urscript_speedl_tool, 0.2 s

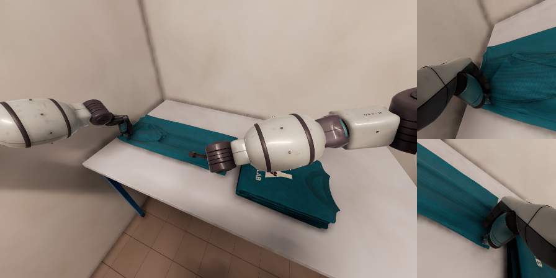R 65 538 396, 2 100 6, 38 -6 92, 21, tips 22 38 153, 30 79 155, 6 79 154. L -469 538 615, 0 100 -1, 21 -1 -98, 13, tips 22 -41 153, 30 -75 154, 6 -74 154. Base. Head 9 43. Camera 562, 0 68 73, 100 0 0

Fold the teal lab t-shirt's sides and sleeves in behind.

speedl(in_tool([-0.017, -0.003, 0.003, 0.00, 0.00, 0.00]), a=5) # right
rq_move(203) # right
set_thumb([-0.004, -0.007, -0.003]) # right
set_index([0.000, 0.000, 0.000]) # right
set_middle([0.000, 0.000, 0.000]) # right
speedl(in_tool([-0.002, 0.000, 0.000, 0.00, 0.00, 0.00]), a=5) # left
rq_move(225) # left
set_thumb([0.000, 0.000, 0.000]) # left
set_index([0.000, 0.000, 0.000]) # left
set_middle([0.000, 0.000, 0.000]) # left
set_base([0.000, 0.000, 0.00])
set_head([0.00, 0.00])
